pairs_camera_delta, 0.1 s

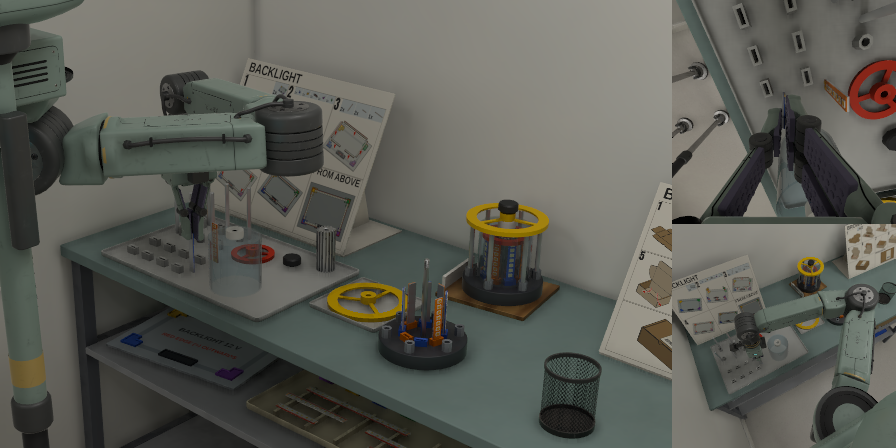R -254 8 1960, -2 93 37, 84 -19 51, 3. Camera 827, 2 -93 -37

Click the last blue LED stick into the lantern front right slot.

position x=+1 y=-24 z=-10 rotation rx=+0.0 ry=+0.0 rz=-0.1 grip=-3
